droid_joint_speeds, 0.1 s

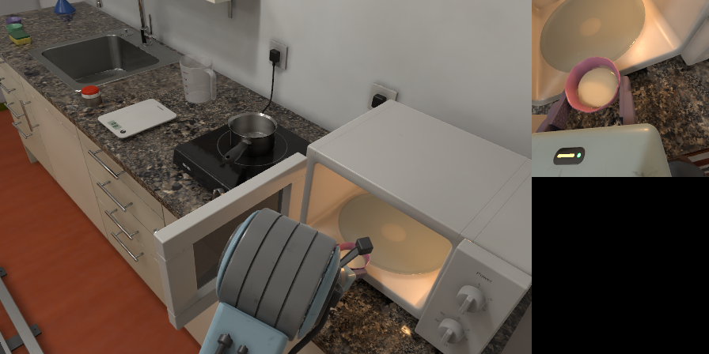R joints -11 35 13 117 -145 53 -44, 650 127 94, 88 -17 -45, -19 -98 0, 66. Torso joints 531. Base. Camera 132 -97 751, 56 54 -63, 72 -69 5

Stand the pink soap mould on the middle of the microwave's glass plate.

[0.04, 0.28, -0.07, -0.62, 0.22, -0.33, -0.23, 0.14, 0.000, 0.000, 0.000, 0.00]
